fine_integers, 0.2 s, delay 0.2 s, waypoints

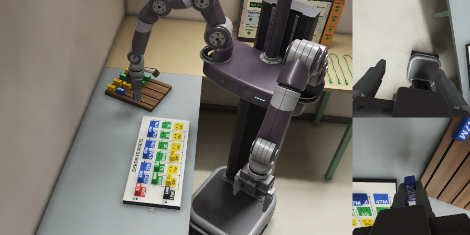R 213 -487 111, 0 0 -100, -73 -68 0, 18. L 502 241 251, 0 0 -100, 0 -100 0, 94. Base. Camera 1270 464 1270, -61 -42 -67, -60 80 4
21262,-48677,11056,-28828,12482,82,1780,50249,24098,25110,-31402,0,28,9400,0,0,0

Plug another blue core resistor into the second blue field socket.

29947,-40068,11025,-30759,5768,104,0,50256,24110,25104,-31418,2,27,9400,-9,-9,-6
